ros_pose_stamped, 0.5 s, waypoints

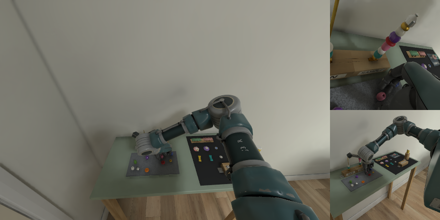R 507 -168 26, -1 -1 -100, 44 -90 1, 24, tips 15 27 124, 24 66 125, 6 67 125, -10 40 66, -22 39 60. Base. Camera 137 -37 572, 79 -32 -53, -38 -93 0
pose: {position: {x: 0.5072, y: -0.1676, z: 0.0256}, orientation: {x: 0.975, y: 0.224, z: -0.005, w: 0.005}}
gripper: {position: 0.0244}
thumb: {thumb_x: 0.0149, thumb_y: 0.0271, thumb_z: 0.1242}
index: {index_x: 0.0239, index_y: 0.0664, index_z: 0.1252}
middle: {middle_x: 0.0060, middle_y: 0.0667, middle_z: 0.1249}
ring: {ring_x: -0.0098, ring_y: 0.0404, ring_z: 0.0659}
little: {little_x: -0.0215, little_y: 0.0392, little_z: 0.0596}
base: {forward: 0.0000, left: 0.0000, turn_left: 0.000}

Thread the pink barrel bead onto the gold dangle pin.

pose: {position: {x: 0.5063, y: -0.1677, z: 0.0200}, orientation: {x: 0.975, y: 0.224, z: -0.004, w: 0.005}}
gripper: {position: 0.0164}
thumb: {thumb_x: 0.0151, thumb_y: 0.0313, thumb_z: 0.1241}
index: {index_x: 0.0238, index_y: 0.0614, index_z: 0.1252}
middle: {middle_x: 0.0060, middle_y: 0.0627, middle_z: 0.1249}
ring: {ring_x: -0.0098, ring_y: 0.0404, ring_z: 0.0660}
little: {little_x: -0.0212, little_y: 0.0391, little_z: 0.0591}
base: {forward: -0.0001, left: 0.0001, turn_left: 0.000}
